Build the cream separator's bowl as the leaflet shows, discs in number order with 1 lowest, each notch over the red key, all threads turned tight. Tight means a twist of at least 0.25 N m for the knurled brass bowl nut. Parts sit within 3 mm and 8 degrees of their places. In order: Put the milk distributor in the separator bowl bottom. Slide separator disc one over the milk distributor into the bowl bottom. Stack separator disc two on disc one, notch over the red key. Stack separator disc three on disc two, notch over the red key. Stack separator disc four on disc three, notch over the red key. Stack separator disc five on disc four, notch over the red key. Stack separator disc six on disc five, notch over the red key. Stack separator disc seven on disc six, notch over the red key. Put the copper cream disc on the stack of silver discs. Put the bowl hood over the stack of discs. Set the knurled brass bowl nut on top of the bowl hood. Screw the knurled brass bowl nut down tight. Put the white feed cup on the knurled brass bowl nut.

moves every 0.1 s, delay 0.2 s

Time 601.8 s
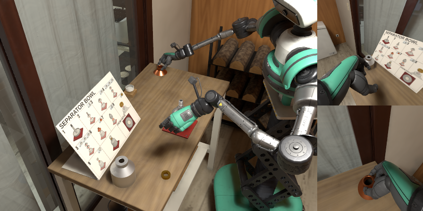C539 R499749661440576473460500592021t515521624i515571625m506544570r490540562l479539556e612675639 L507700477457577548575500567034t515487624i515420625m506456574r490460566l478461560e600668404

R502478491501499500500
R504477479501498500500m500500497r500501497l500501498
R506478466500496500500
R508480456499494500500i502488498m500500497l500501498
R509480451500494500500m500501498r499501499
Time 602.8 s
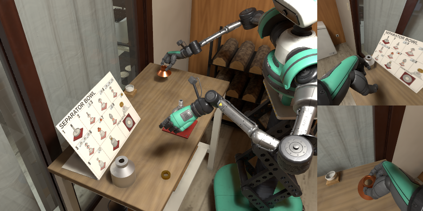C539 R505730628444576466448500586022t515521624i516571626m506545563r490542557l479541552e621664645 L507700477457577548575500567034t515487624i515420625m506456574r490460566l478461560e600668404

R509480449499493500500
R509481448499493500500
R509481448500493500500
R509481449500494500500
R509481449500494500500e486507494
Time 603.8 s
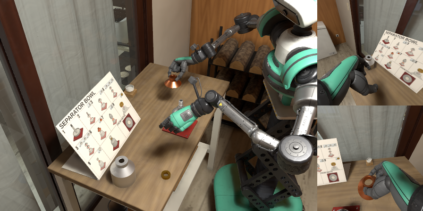C539 R516710573454576454430500571022t515521624i516571626m506545563r490542556l478542551e614669642 L507700477457577548575500567034t515487624i515420625m506456574r490460566l478461560e600668404

R510487447500493500500e472514479
R510490447500493500500e472517474
R509499450499493500500e477518473
R508509458499494500500e483516476
R506517472500495500500e492512484
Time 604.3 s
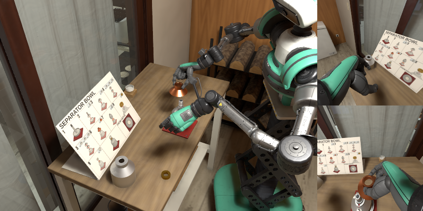C539 R522703544460576449422500562022t515521624i516571626m506545563r490542556l478542551e600678631 L507700477457577548575500567034t515487624i515420625m506456574r490460566l478461560e600668404

R503520488500496500500
R501516497
hold
hold
hold
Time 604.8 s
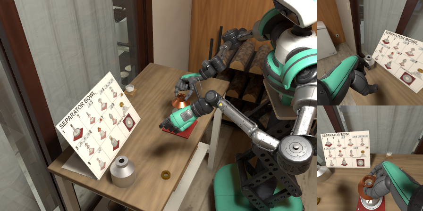C539 R524711534463576446418500557022t515521624i516571626m506545563r490542556l478542551e597684623 L507700477457577548575500567034t515487624i515420625m506456574r490460566l478461560e600668404

hold
hold
hold
R500507501
R500514501
R500519501
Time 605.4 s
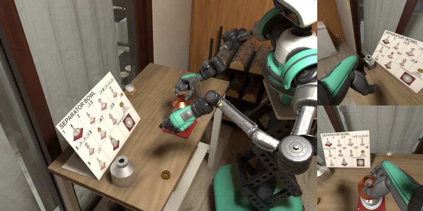C539 R524711534463576446418500557022t515521624i516571626m506545563r490542556l478542551e597684623 L507700477457577548575500567034t515487624i515420625m506456574r490460566l478461560e600668404

R501521500
R501518500
R501513500t502512497r500501500
R500508500
R500505500e499498500
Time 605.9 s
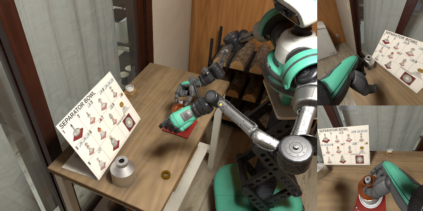C539 R524721534463576446417500557022t515521624i516571626m506545563r490542556l478542551e599687623 L507700477457577548575500567034t515487624i515420625m506456574r490460566l478461560e600668404

R500503500
R500501501
hold
hold
hold
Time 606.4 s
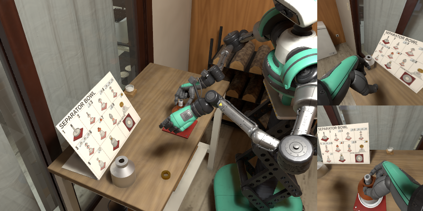C539 R524724534463576446418500557021t516521624i516571626m506545563r490543556l478542551e600687623 L507700477457577548575500567034t515487624i515420625m506456574r490460566l478461560e600668404

hold
Rt500509499i500491498 L492500495500498500500t500503500i500497500
Rt500503500i500497500 L482500488500497500500t500508500i500492500
Rt500499500i500501500 L470503480500495501500
R500499501t500499500 L462506474500493501500e489503507
R504492506t500498500i501502500 L457510472500491501500e486505510
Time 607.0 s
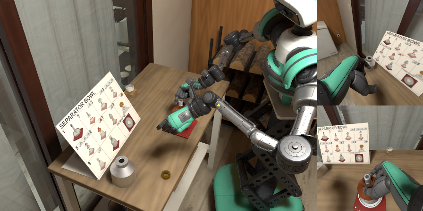C539 R524724534463576446418500557023t516520624i515572626m506545563r490543556l478542551e600687623 L502700473456577547573500569041t515492624i515415625m506456574r490460566l478461560e598669405

R507483512t500498500i500502500 L457514471500491501500
R507472522t500495500i500507500m500500502r500499501l500499501 L459519472501491501500
R503466530t500495500i500507500m500499506r500500503 L461525473501491501500
R493466536500501499500t499496500m500500506r500498506l501498505 L464529476500491501500
R483469540501502499500m500500506r500499504l500499504 L469530479499491501500
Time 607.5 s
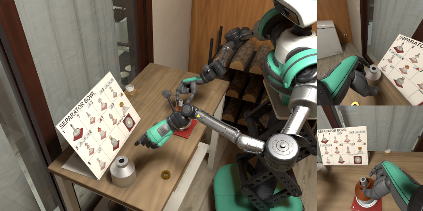C539 R526717540463576446418500557028t516517624i515575626m506545564r490543556l478542551e602683628 L481707460449576541562500578045t515494624i515412625m506456574r490460566l478461560e592672410

R480472544501503500500m500500505r500497504l500499503e511470520 L477526485500493502500
R481477546m500499504r500498503l501499503 L486518490500496501500
R483484547500502500500r500499503 L494509495
R484492545500502500500m500500501l501499502
R487498535500502500500m500500501r500500502l500500502 L500499500500499501500
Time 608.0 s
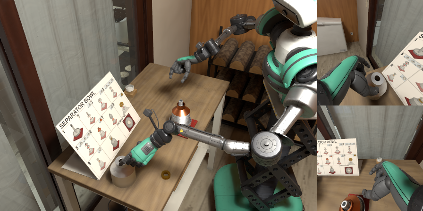C539 R518701562462576448420500559034t516513624i516580626m506544573r490540563l478539556e609668640 L467721449444575535552500585045t515494624i515412625m506456574r490460566l478461560e585678419

R491503523r500501501
R495503511501501500500 L500500500
hold
hold
hold
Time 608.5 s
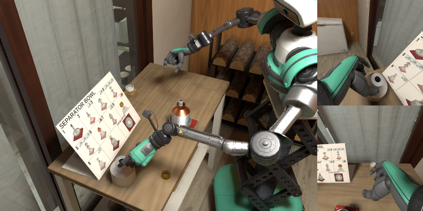C539 R512700578461577449421500561034t516513624i516580626m506543574r490540566l479539559e615663644 L466721449443575534551500586045t515494624i515412625m506456574r490460566l478461560e585679420

hold
R500500500
hold
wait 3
L495505504t500498500i500502500
L490512508
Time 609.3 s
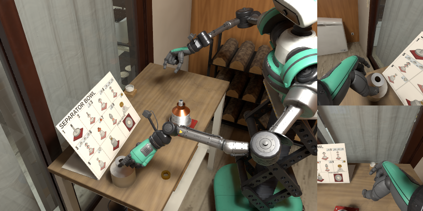C539 R512700578460577450421500562034t516513624i516580626m506543574r490540566l479539559e615663644 L466721449443575534551500586045t515494624i515412625m506456574r490460566l478461560e585679420

L488516511e488503516
L489516510
L493514506
L498512502
L500507500
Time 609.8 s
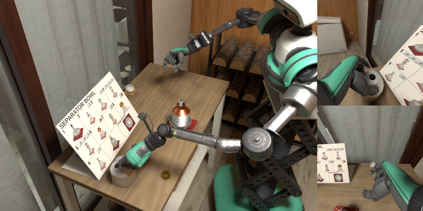C539 R512700578460577450421500562034t516513624i516580626m506543574r490540566l479539559e615663644 L461728453443575534551500586042t515493624i515414625m506456574r490460566l478461560e580680426

hold
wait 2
Lt500495500i500506500
hold
Li500506500
Lt500497500i500505500
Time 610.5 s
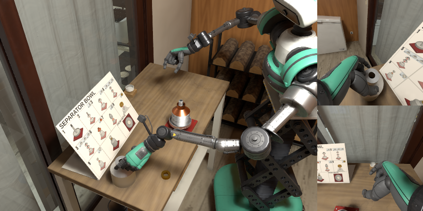C539 R512700578460577450421500562034t516513624i516580626m506543574r490540566l479539559e615663644 L461730454443575534551500586041t515492624i515415625m506456574r490460566l478461560e580682428

Lt500497500i500505500
Lt500496500i500500501
Lt500496500i500499500
Lt500496500
Li501505500
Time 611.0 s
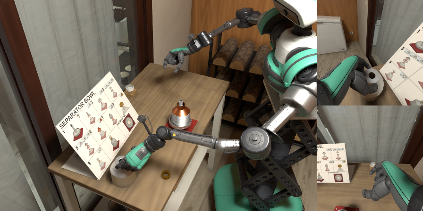C539 R512700578460577450421500562034t516513624i516580626m506543574r490540566l479539559e615663644 L461730453443575534551500586032t515486624i515421625m506456574r490460566l478461560e580682428

Lt501489498i502515498m500500498r500500498l501500498
Lt501481496i502523496m500500497r500500497
Lt502478496i502524495m500500497l501500497
Lt502477495i502524495m500500497r500500497
L501498500m500500497r500500497l501500498
L501494501t502476495m500500497l501500498
L500486501m500500497r500500497l500500498
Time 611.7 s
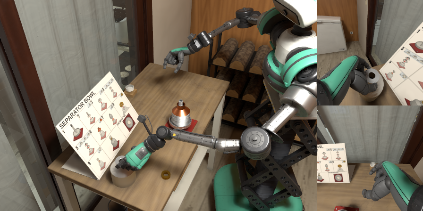C539 R512700578460577450421500562034t516513624i516580626m506543574r490540566l479539559e615663644 L461730454443575534551500586028t515483624i515423625m506456569r490460562l479461556e580682428

L503478505500501500500
L510474512500503500500m500500497r500499497l500500498
L519473521500505500500
L526474530500507500500m500500497r500499498l500499498
L529475537500508500500e507494487
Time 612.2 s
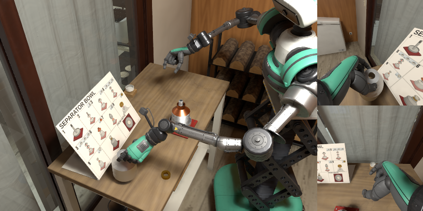C539 R512700578460577450421500562034t516513624i516580626m506543574r490540566l479539559e615663644 L463722457444575536554500584028t514483624i514423625m506456565r490459558l479460553e581680426

L531475539500509500500
L531474540500509500500t504476495m500499499r500499499l500499499
L532474540501509499500
L532474540501509499500
L532474540500509500500e498495499
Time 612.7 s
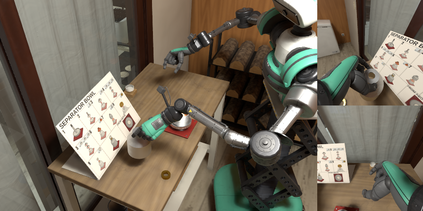C539 R512700578460577450421500562034t516513624i516580626m506543574r490540566l479539559e615663644 L479709477450575543565501576029t514483624i514423625m506456563r490458556l478459552e584678419

L531474541500509500500e495495502
L531473540500510500500e494497504
L531474541501510500500e492498507
L531474540501509500500e490498510
L532475541500509500500e488499513
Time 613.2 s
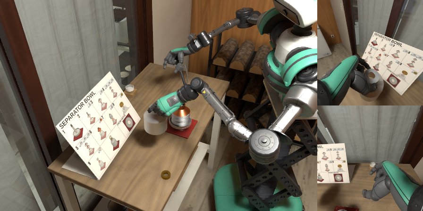C539 R512700578460577450421500562034t516513624i516580626m506543574r490540566l479539559e615663644 L497695499458575551577501564029t514483624i514423625m506455562r490458556l478459551e583676420

L533478541500509499500e487500516
L533484542500509499500e486502519
L533490542500510500500e488504520
L531498538500509500500e491506519
L525508531500508500500e496508514
